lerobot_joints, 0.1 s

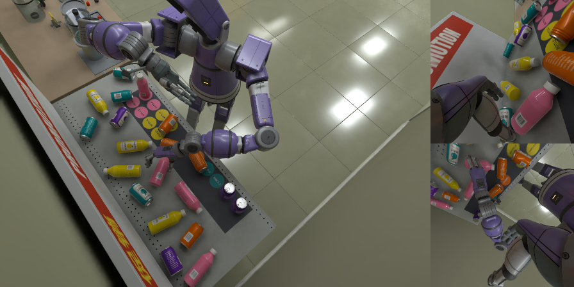R joints 121 44 -73 115 -51 55 14, 346 59 491, 28 96 0, -35 10 -93, 77, tips 15 1 125, 21 93 126, 4 93 126, -13 93 121. L joints 80 39 -85 107 53 -38 -14, 497 -3 118, 52 -4 -85, -12 99 -12, 75, tips 15 -2 125, 21 -92 126, 4 -92 126, -13 -93 121. Torso joints 530. Base. Camera 785 315 1214, -41 -12 -90, -42 91 7
{"right_j1.pos": 120.7, "right_j2.pos": 43.9, "right_j3.pos": -73.0, "right_j4.pos": 115.1, "right_j5.pos": -51.0, "right_j6.pos": 55.4, "right_j7.pos": 14.3, "right_grip.pos": 81, "right_thumb_x.pos": 15.2, "right_thumb_y.pos": 0.6, "right_thumb_z.pos": 124.7, "right_index_x.pos": 21.1, "right_index_y.pos": 92.6, "right_index_z.pos": 125.7, "right_middle_x.pos": 4.1, "right_middle_y.pos": 93.1, "right_middle_z.pos": 125.9, "right_ring_x.pos": -12.9, "right_ring_y.pos": 93.1, "right_ring_z.pos": 121.4, "left_j1.pos": 80.1, "left_j2.pos": 38.8, "left_j3.pos": -84.5, "left_j4.pos": 107.0, "left_j5.pos": 53.1, "left_j6.pos": -38.0, "left_j7.pos": -13.9, "left_grip.pos": 78, "left_thumb_x.pos": 15.2, "left_thumb_y.pos": -2.1, "left_thumb_z.pos": 124.8, "left_index_x.pos": 20.9, "left_index_y.pos": -91.8, "left_index_z.pos": 125.6, "left_middle_x.pos": 4.0, "left_middle_y.pos": -91.6, "left_middle_z.pos": 125.5, "left_ring_x.pos": -12.8, "left_ring_y.pos": -93.0, "left_ring_z.pos": 121.2, "t1.pos": 529.6, "forward.pos": 0.0, "left.pos": 0.0, "turn_left.pos": 0.0}

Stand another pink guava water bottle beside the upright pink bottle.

{"right_j1.pos": 120.7, "right_j2.pos": 43.9, "right_j3.pos": -73.0, "right_j4.pos": 115.1, "right_j5.pos": -51.0, "right_j6.pos": 55.4, "right_j7.pos": 14.3, "right_grip.pos": 81, "right_thumb_x.pos": 15.2, "right_thumb_y.pos": 0.7, "right_thumb_z.pos": 124.8, "right_index_x.pos": 21.1, "right_index_y.pos": 92.8, "right_index_z.pos": 125.7, "right_middle_x.pos": 4.1, "right_middle_y.pos": 93.3, "right_middle_z.pos": 125.9, "right_ring_x.pos": -12.9, "right_ring_y.pos": 93.5, "right_ring_z.pos": 122.2, "left_j1.pos": 77.3, "left_j2.pos": 37.8, "left_j3.pos": -84.8, "left_j4.pos": 106.1, "left_j5.pos": 49.3, "left_j6.pos": -37.0, "left_j7.pos": -12.7, "left_grip.pos": 78, "left_thumb_x.pos": 15.4, "left_thumb_y.pos": -1.8, "left_thumb_z.pos": 124.8, "left_index_x.pos": 20.9, "left_index_y.pos": -92.1, "left_index_z.pos": 125.6, "left_middle_x.pos": 4.0, "left_middle_y.pos": -91.7, "left_middle_z.pos": 125.9, "left_ring_x.pos": -12.8, "left_ring_y.pos": -93.1, "left_ring_z.pos": 121.2, "t1.pos": 529.6, "forward.pos": 0.1, "left.pos": 0.2, "turn_left.pos": 0.0}
